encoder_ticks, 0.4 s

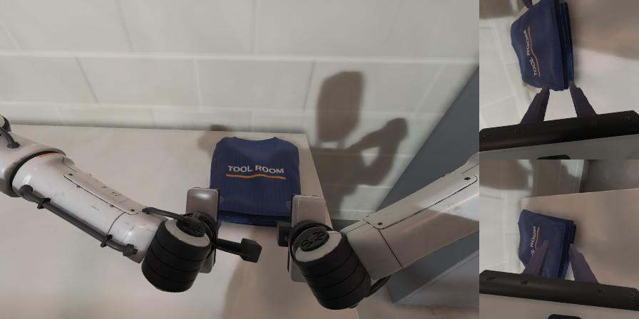R joints 102 20 -123 132 -143 84 35, 445 -78 144, 71 0 -70, -70 -1 -71, 46. L joints 88 29 -110 134 31 -93 23, 442 93 144, 71 1 -71, -71 -1 -71, 46. Torso joints 397. Base. Head 6 42. Camera 153 9 573, 74 8 -67, 10 -99 0
3207,2272,654,3554,424,3005,2443,46,3046,2373,792,3574,2400,990,2309,46,397,0,0,2048,2116,2525

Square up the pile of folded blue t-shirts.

3246,2296,701,3572,512,2989,2403,46,3086,2382,839,3589,2500,990,2286,46,398,0,0,2048,2116,2525
